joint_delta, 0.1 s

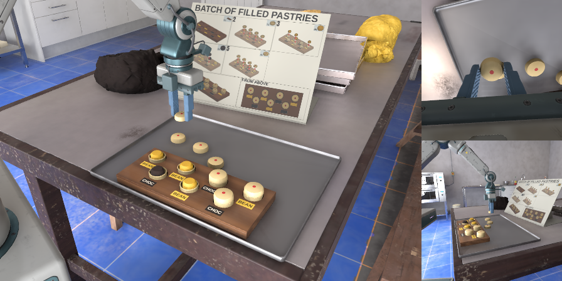R joints -27 40 -15 98 13 44 -5, 573 155 65, 0 0 -100, 20 -98 0, 36. Torso joints 456. Base. Camera 107 -513 477, 55 65 -52, 76 -65 0

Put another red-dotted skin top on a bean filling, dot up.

R505439498606493456482499 B500500500
